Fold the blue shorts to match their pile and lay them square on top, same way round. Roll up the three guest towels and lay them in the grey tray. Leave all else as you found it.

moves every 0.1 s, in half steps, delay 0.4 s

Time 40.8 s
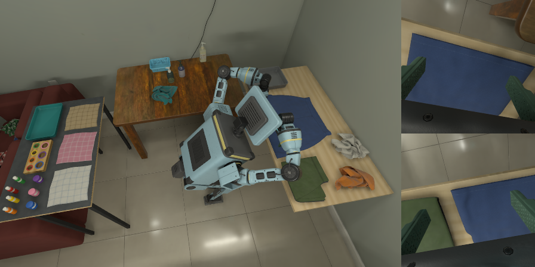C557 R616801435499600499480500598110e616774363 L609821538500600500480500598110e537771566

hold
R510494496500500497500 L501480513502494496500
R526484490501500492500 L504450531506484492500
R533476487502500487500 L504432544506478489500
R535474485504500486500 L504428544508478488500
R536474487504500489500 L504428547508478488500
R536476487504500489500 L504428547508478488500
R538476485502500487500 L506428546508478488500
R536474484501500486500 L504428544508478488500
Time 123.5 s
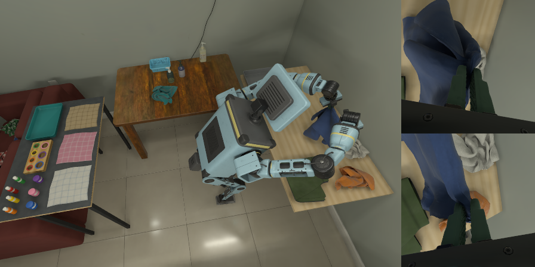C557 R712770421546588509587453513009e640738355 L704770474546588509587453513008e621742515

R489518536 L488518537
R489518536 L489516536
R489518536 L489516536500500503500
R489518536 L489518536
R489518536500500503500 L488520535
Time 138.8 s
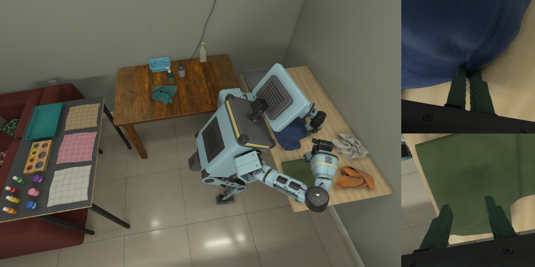C557 R659807392500600500599500516045e628752320 L696849471500600500599500515007e630783509

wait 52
L500482503500502500500
L500462506
L501452507501504499490
L498450507501506501500
L499446508501504501500
L498450510500504500500
L496456520500508500500
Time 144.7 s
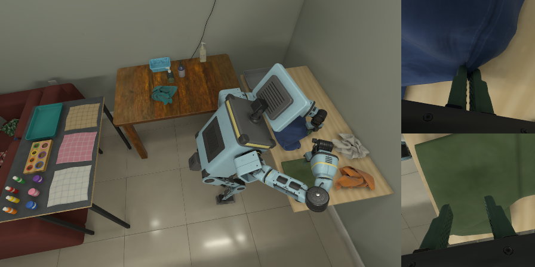C557 R659807392500600500599500516045e628752320 L696844472500600500599500514006e630780510

L495464531500512500500
L495468537500512500500e492476531
L494470535500512500500
L494468535500514500500
L492468536501514501500
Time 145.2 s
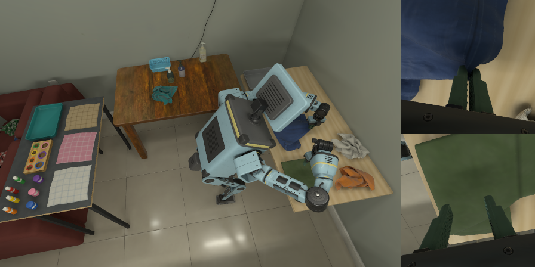C557 R659807392500600500599500515045e628752320 L695831476500600501600500508005e629774514

L493466538501514501500
L494468535499512501500
L494468535499512501500
L495468537500514500500
L493468538501514499500
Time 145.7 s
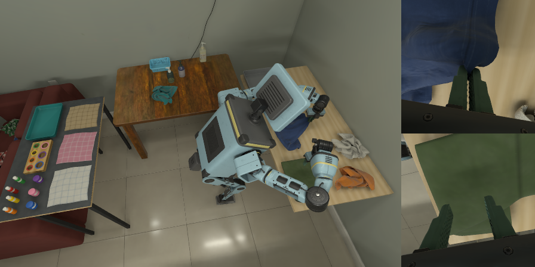C557 R659807392500600500599500515045e628751320 L694821487500600501600500494005e626768524

L492468536500512500500
L494468535501512501500
L493468538501514501500e486480518
L492476542500514500500e483480526
L489484547500512500500e482492531
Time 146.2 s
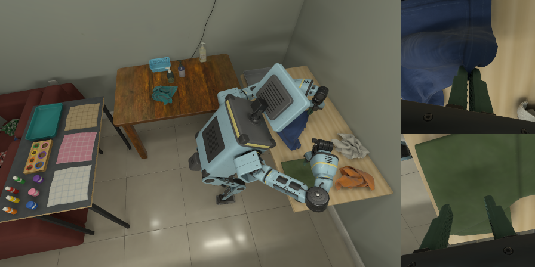C557 R659807392500600500599500516045e628751320 L692813496500600500598500483005e623765530

L488486550500512500500e484496530
L487488552500514500500
L487486549500514500500
L487486549501514501500
L487488549501514501500
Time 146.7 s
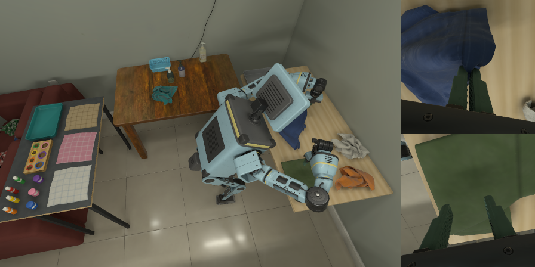C557 R659807392500600500599500515045e628751320 L689806508500600500596500471005e619761536

L488488550500512500500
L488486550500512500500
L486486550500514500500
L486486550500514500500e480492523
L488486550500512500500e482488519
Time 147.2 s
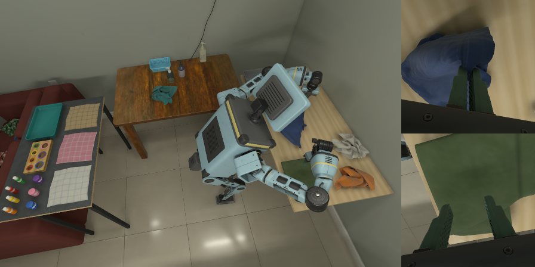C557 R659807392500600500599500515045e628752320 L686803522500600501591500459005e614760544

L488486550501512501500
L487488549503512500500
L487492549501510499500
L487496549500506500500
L487500549500504500500
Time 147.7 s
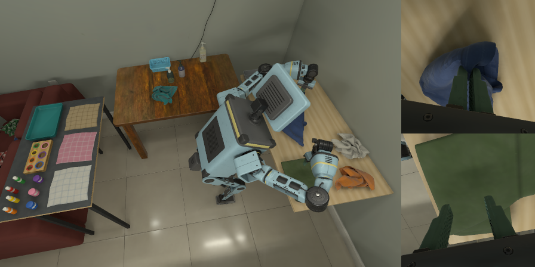C557 R659807392500600500599500515045e628752320 L682799536500600500585500448005e609759551

L486500547500504500500
L487500546500504500500
L487500546500504500500
L487500549501504501500
L487498549501504501500
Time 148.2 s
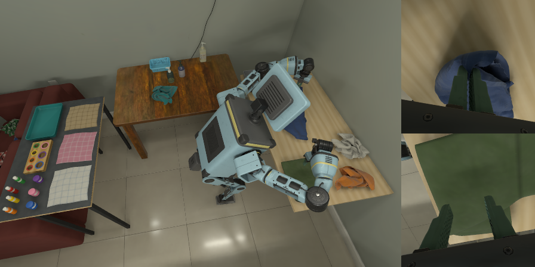C557 R659807392500600500599500516045e628751320 L679797549500600501581500442005e604759556

L487498546501504499500e484494512
L487498546501504499500
L486498547500504500500
L489500545500504500500
L493500528
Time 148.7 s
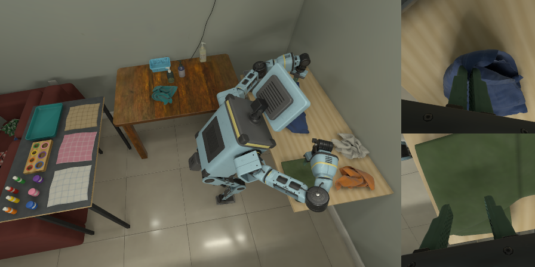C557 R659807392500600500599500515045e628751320 L675797562500600501579501439005e600760559

hold
L500498500
hold
hold
hold
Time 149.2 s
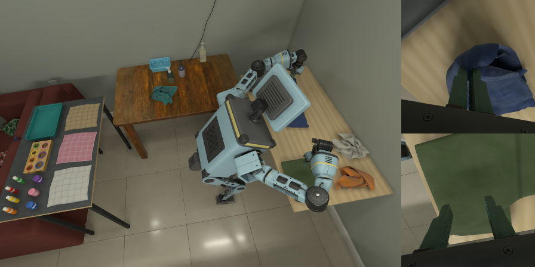C557 R659807392500600500599500515045e628752320 L672797572500600500578500437005e598760562

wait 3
L500500500
hold
L500494497
L498480489499498496500
L497466481501494492500
L494460478501494492500
L494458478501494492500
L496460480501494492500
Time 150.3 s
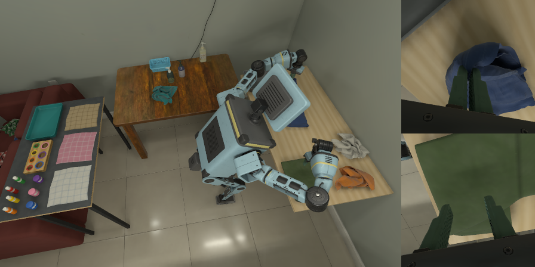C557 R659807392500600500599500515045e628752320 L672796571500600501578500437005e598760561

L497460479499494493500
L497460479499494493500e490480501
L497460479501496492500
L496460477501496492500
L494460478501494492500
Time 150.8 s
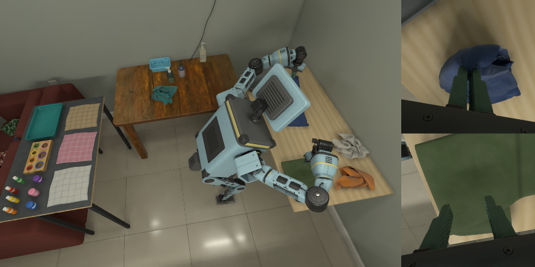C557 R659807392500600500599500515045e628752320 L671785565509600501582493443005e593756564

L496460480501494492500
L497460479501494492500
L497460479501494492500
L496460480501494492500
L494458478501494492500
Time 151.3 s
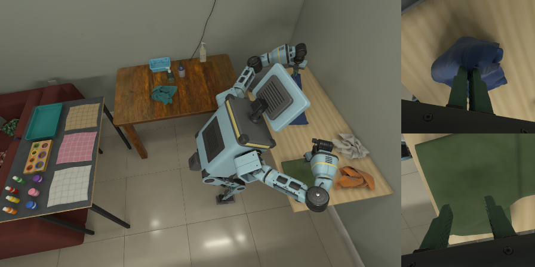C557 R659807392500600500599500516045e628751320 L670775560516599502584487447005e591752564

L496458477499494493500e492478494
L497458479499494493500
L496460480501494492500
L496460477501494492500
L497458479501494492500
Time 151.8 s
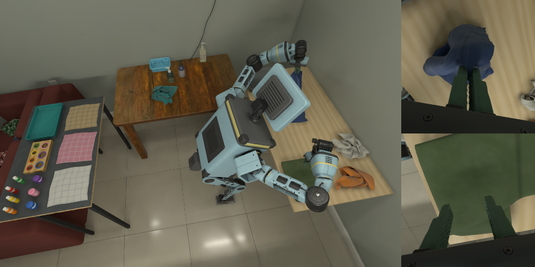C557 R659807392500600500599500516045e628752320 L669763553524597504585480452005e589747563

L496458480501494492500
L494460478499494490500
L493460477498492489500
L492462473498492489500
L492462473498492489500
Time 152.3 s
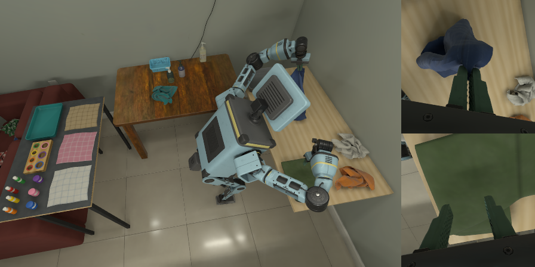C557 R659807392500600500599500515045e628752320 L668753548531595506586475456005e589743562

L492460473495492488500
L492460473495492488500e492480494
L490460474497490487500e489478494
L489462472498490489500
L489460472496492490500
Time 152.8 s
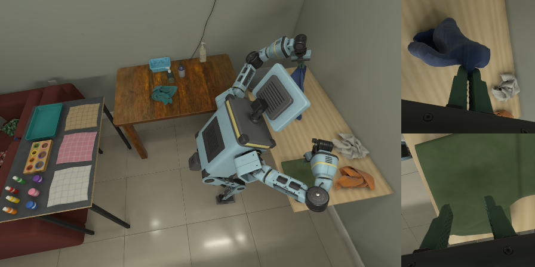C557 R659807392500600500599500516045e628752320 L666742541540591506586465463005e588740560

L492460473495492488500
L492460473497492487500
L490460474497492487500
L490460474497490487500
L490462474496490490500
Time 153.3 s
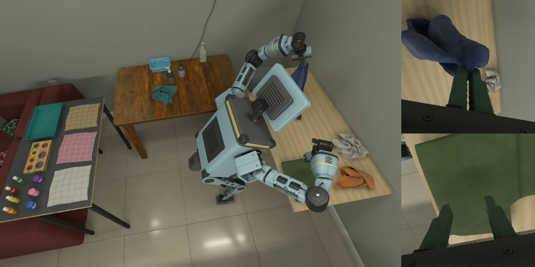C557 R659807392500600500599500515045e628752320 L663731533549587507585455472005e586735558

L489460472496492490500
L489460472497492487500e492478488
L490460474497492487500e491476487
L490460474497492487500
L490460474495490488500
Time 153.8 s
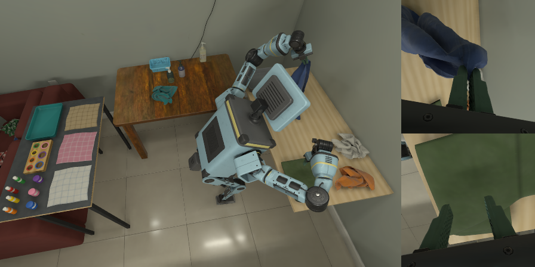C557 R659807392500600500599500515045e628752320 L661721526557581509581445481005e585730555

L490460474495490488500e507484481
L492460473498492489500e511488479
L490462474498492489500
L490464477498492489500
L494478487
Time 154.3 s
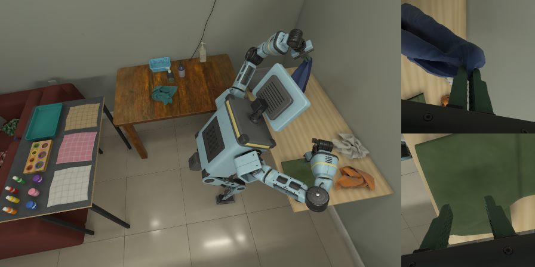C557 R659807392500600500599500516045e628752320 L658709518566574511575434491005e584724550

hold
hold
hold
hold
hold
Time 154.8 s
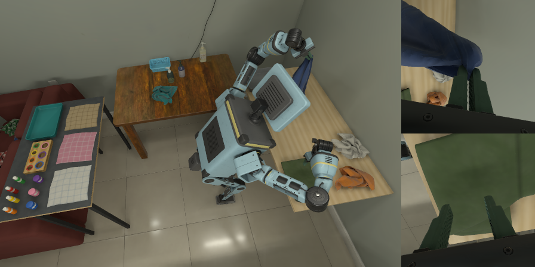C557 R659807392500600500599500516045e628752320 L656702513571569514571429495005e585721546

hold
hold
hold
hold
hold
